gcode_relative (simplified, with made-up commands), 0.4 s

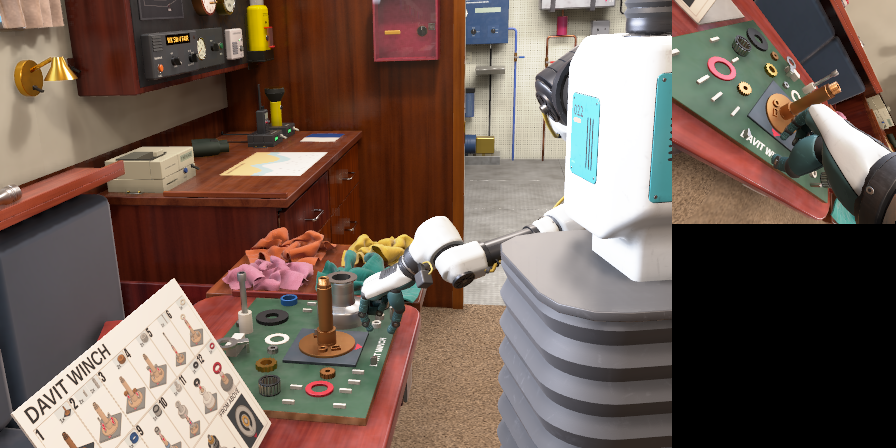R 298 -397 76, 1 -18 -98, 97 -25 6, 14, tips 15 26 125, 15 68 125, 6 43 74, -10 40 66, -21 39 59. Base. Camera 450 894 677, -5 -96 -28, -100 7 -4

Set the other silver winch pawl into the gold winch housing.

G91 G1 X4.7 Y9.0 Z-0.2 A-3.4 B1.3 C5.5 S14.2
